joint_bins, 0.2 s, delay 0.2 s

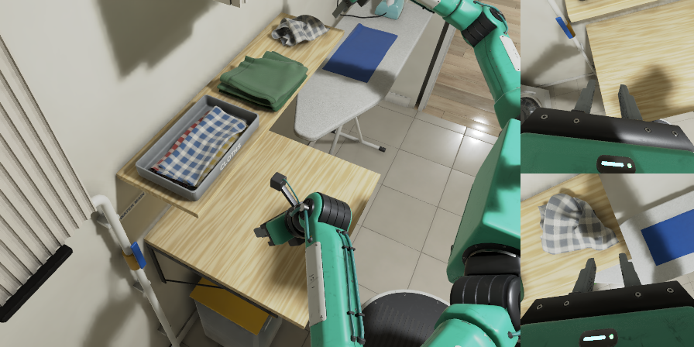R joints 104 62 -77 83 -103 90 -149, 691 -508 407, 49 -11 -86, -21 -98 0, 38. L joints 133 68 -115 133 80 -69 42, 522 279 326, 61 -10 -79, -36 -92 -17, 38. Torso joints 671. Base. Camera 285 716 1110, 32 -55 -77, -87 -50 -1

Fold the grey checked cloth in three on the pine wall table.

124 130 128 127 127 120 123 79 128 128 128 128 128 128 128 87 128 128 128 128
